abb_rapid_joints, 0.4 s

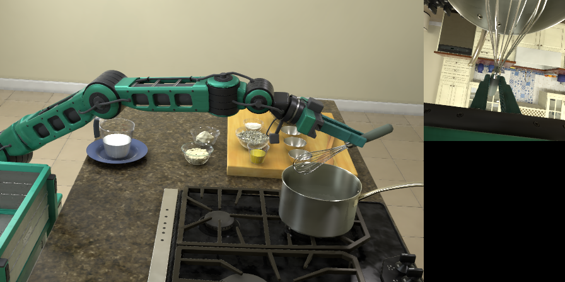R joints 114 50 10 38 -14 24 -6, -9 -1045 278, -4 -94 -34, 100 -4 0, 21. Camera -1306 -664 849, 91 -1 -42, 2 -100 6
MoveAbsJ [114.5,50.0,9.8,37.8,-13.7,24.4,-6.5], vmax, fine, tool0;
g_MoveTo 21.1;

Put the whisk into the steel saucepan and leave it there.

MoveAbsJ [114.8,48.6,9.1,44.3,-14.1,19.1,-7.1], vmax, fine, tool0;
g_MoveTo 0.4;
